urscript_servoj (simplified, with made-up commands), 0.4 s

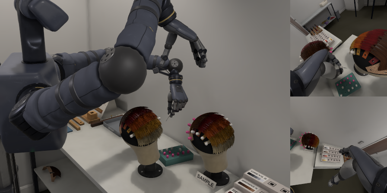R joints 130 40 -84 100 94 -97 61, 487 -148 618, 0 0 -100, 100 0 0, 96, tips 15 -12 123, 21 106 124, 4 106 125, -13 107 122, -28 104 102. L joints 88 41 -92 66 123 -77 -58, 585 221 280, -19 6 -98, -15 98 9, 0, tips 15 -37 124, 16 -58 125, 6 -45 62, -10 -42 56, -22 -42 51. Torso joints 755. Base. Camera 189 -1001 849, 20 91 -36, 98 -21 3
right: servoj([2.2732, 0.6934, -1.4709, 1.7417, 1.6382, -1.6991, 1.0562])
right: rq_move(0)
right: set_thumb([0.015, -0.012, 0.123])
right: set_index([0.021, 0.106, 0.124])
right: set_middle([0.004, 0.106, 0.125])
right: set_ring([-0.013, 0.107, 0.122])
right: set_little([-0.028, 0.104, 0.102])
left: servoj([1.5422, 0.7157, -1.6119, 1.1482, 2.1398, -1.3469, -1.0042])
left: rq_move(255)
left: set_thumb([0.015, -0.037, 0.124])
left: set_index([0.016, -0.058, 0.125])
left: set_middle([0.006, -0.045, 0.062])
left: set_ring([-0.010, -0.042, 0.056])
left: set_little([-0.022, -0.042, 0.051])
set_torso([0.755])
set_base([0.000, 0.000, 0.0000])

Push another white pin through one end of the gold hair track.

right: servoj([2.2739, 0.6913, -1.4705, 1.7386, 1.6385, -1.6997, 1.0550])
left: servoj([1.6107, 0.6773, -1.6093, 1.1647, 2.2164, -1.5205, -0.7243])
left: set_thumb([0.016, -0.050, 0.119])
left: set_index([0.018, -0.045, 0.120])
set_base([0.000, 0.000, 0.0001])
